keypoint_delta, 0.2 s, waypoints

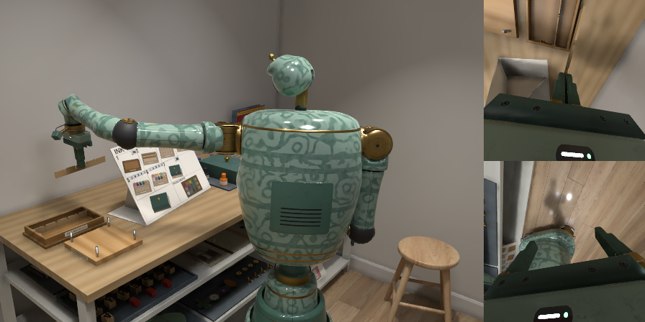R 426 917 1645, 0 100 0, 100 0 -6, 110. L -570 532 1491, 3 100 4, -78 0 63, 2. Base. Camera 1573, 1 32 95, 100 -2 0

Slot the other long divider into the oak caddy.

R500501499501499501501499502 L490556415504501496497501502 B500500500
